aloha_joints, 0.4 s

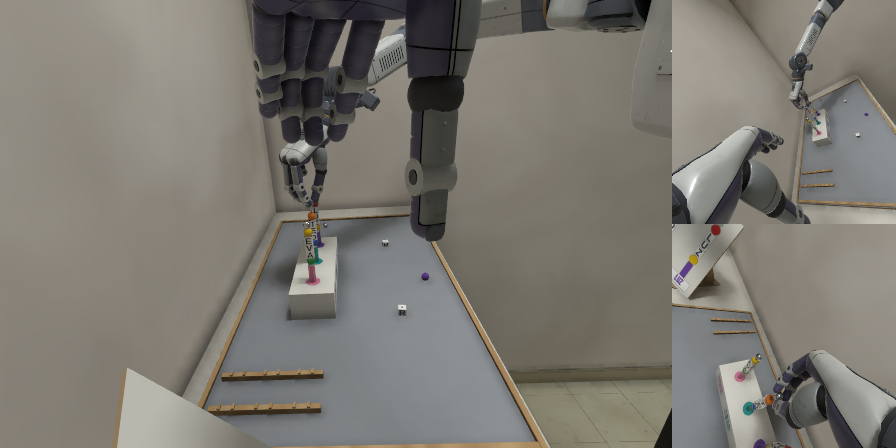R joints 96 62 -116 101 89 -32 0, 562 -265 204, 0 0 -100, 78 63 0, 3, tips 14 36 124, 24 56 125, 6 51 124, -10 43 56, -22 42 51. L joints 42 49 -24 120 88 -75 -15, 479 151 363, 11 -23 -97, -40 88 -26, 96, tips 15 12 123, 21 -106 124, 4 -106 125, -13 -107 122, -28 -104 102. Torso joints 851. Base. Camera 493 349 408, 3 -92 -39, -100 -1 -7
[0.739, 0.861, -0.420, 2.088, 1.539, -1.309, -0.264, 1.00, 0.015, 0.012, 0.123, 0.021, -0.106, 0.124, 0.004, -0.106, 0.125, -0.013, -0.107, 0.122, -0.028, -0.104, 0.102, 1.682, 1.079, -2.028, 1.770, 1.555, -0.561, 0.002, 0.03, 0.014, 0.036, 0.124, 0.024, 0.056, 0.125, 0.006, 0.051, 0.124, -0.010, 0.043, 0.056, -0.022, 0.042, 0.051, 0.851, 0.000, 0.000, 0.000]

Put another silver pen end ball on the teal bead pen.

[0.739, 0.861, -0.420, 2.088, 1.539, -1.308, -0.265, 1.00, 0.015, 0.012, 0.123, 0.021, -0.106, 0.124, 0.004, -0.106, 0.125, -0.013, -0.107, 0.122, -0.028, -0.104, 0.102, 1.649, 1.076, -2.026, 1.782, 1.433, -0.541, 0.149, 0.00, 0.017, 0.045, 0.121, 0.022, 0.049, 0.122, 0.006, 0.048, 0.123, -0.011, 0.043, 0.056, -0.022, 0.042, 0.050, 0.852, 0.000, 0.000, 0.000]
